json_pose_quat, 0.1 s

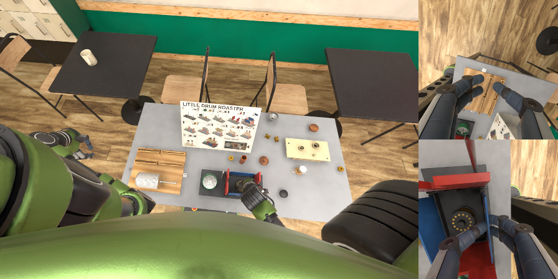R 213 -159 91, -13 -2 -99, -99 1 13, 0, tips 0 -8 144, 12 6 146, -12 6 146. L 306 557 283, 0 0 -100, 98 19 0, 15, tips 0 17 145, 12 -16 147, -12 -16 147. Base. Camera 90 6 1007, 40 4 -91, 10 -100 0
{"right": {"position": [0.213, -0.159, 0.091], "rotation": [0.053, 0.704, -0.708, -0.036], "gripper": 0.000, "thumb": [0.000, -0.008, 0.144], "index": [0.012, 0.006, 0.146], "middle": [-0.012, 0.006, 0.146]}, "left": {"position": [0.306, 0.557, 0.283], "rotation": [0.000, 0.638, 0.770, 0.001], "gripper": 0.015, "thumb": [0.000, 0.017, 0.145], "index": [0.012, -0.016, 0.147], "middle": [-0.012, -0.016, 0.147]}, "base": [0.000, 0.000, 0.000]}

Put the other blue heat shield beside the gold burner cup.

{"right": {"position": [0.212, -0.161, 0.086], "rotation": [0.041, 0.704, -0.707, -0.043], "thumb": [0.000, 0.005, 0.137], "index": [0.012, -0.004, 0.141], "middle": [-0.012, -0.004, 0.141]}, "left": {"thumb": [0.000, 0.016, 0.145], "middle": [-0.012, -0.015, 0.147]}}
